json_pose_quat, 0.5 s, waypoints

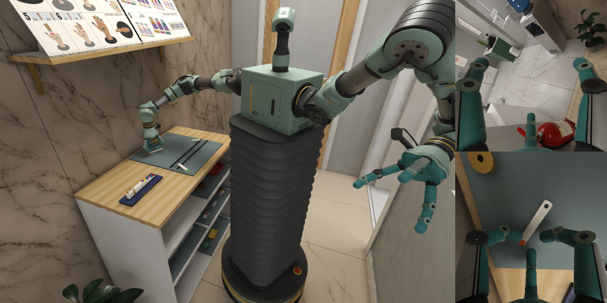R 355 -644 31, 1 0 -100, 0 100 0, 31, tips 0 -24 132, 20 12 133, -20 12 133. L 250 522 392, 90 -12 -41, -26 -92 -30, 142, tips 0 82 147, 71 -41 147, -71 -41 147. Base. Camera 761 601 732, -53 -68 -51, -78 63 -1
{"right": {"position": [0.355, -0.644, 0.031], "rotation": [0.003, 0.000, 1.000, -0.001], "gripper": 0.031, "thumb": [0.000, -0.024, 0.132], "index": [0.020, 0.012, 0.133], "middle": [-0.020, 0.012, 0.133]}, "left": {"position": [0.250, 0.522, 0.392], "rotation": [0.053, -0.817, 0.196, -0.540], "gripper": 0.142, "thumb": [0.000, 0.082, 0.147], "index": [0.071, -0.041, 0.147], "middle": [-0.071, -0.041, 0.147]}, "base": [0.000, 0.000, 0.000]}

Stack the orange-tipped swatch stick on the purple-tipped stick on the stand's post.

{"right": {"position": [0.356, -0.643, 0.009], "rotation": [-0.003, 0.000, 1.000, 0.000], "index": [0.019, 0.013, 0.133], "middle": [-0.019, 0.011, 0.132]}}
